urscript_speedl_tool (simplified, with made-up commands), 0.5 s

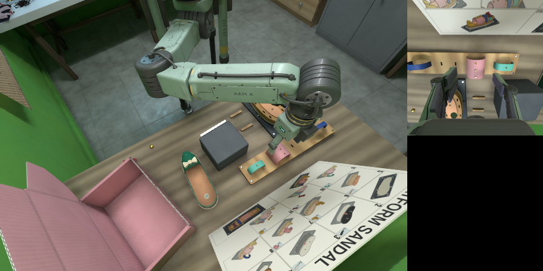R 176 537 253, 0 100 2, -86 0 -51, 73. Base. Camera 1441, -9 88 47, 99 11 0

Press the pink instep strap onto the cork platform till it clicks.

speedl(in_tool([0.004, 0.000, 0.015, 0.00, 0.00, 0.00]), a=5)
rq_move(99)
set_base([0.000, 0.000, 0.000])
